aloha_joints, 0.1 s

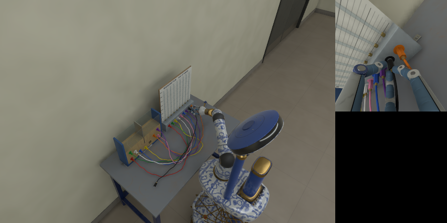R joints 44 71 -13 66 -70 -61 -137, 665 -418 71, 94 12 -31, -30 -11 -95, 16, tips 0 -19 146, 1 11 146, -17 6 149. Torso joints 568. Base. Camera -257 950 1768, 47 -51 -72, -76 -65 -3
[0.763, 1.241, -0.218, 1.148, -1.226, -1.069, -2.383, 0.11, 0.000, -0.019, 0.146, 0.001, 0.011, 0.146, -0.017, 0.006, 0.149, 0.568, 0.000, 0.000, 0.000]

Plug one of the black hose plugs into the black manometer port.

[0.758, 1.258, -0.212, 1.116, -1.219, -1.061, -2.376, 0.00, 0.000, -0.019, 0.146, -0.014, 0.002, 0.136, 0.002, 0.001, 0.141, 0.568, 0.000, 0.000, 0.000]
